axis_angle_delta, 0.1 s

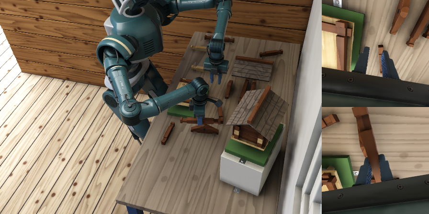R 455 -217 109, 0 0 -100, 36 -93 0, 17. L 428 33 133, 0 0 -100, 99 15 0, 26. Base. Camera 924 -1248 1359, -38 59 -71, 88 47 -8

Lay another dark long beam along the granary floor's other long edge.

right position: -2.3 2.1 1.4; rotation: 0.05 0.01 1.00 9.5; gripper: 0.0
left position: 3.0 2.5 -0.5; rotation: 0.81 -0.44 0.39 0.2
base: 0.0 0.0 0.0
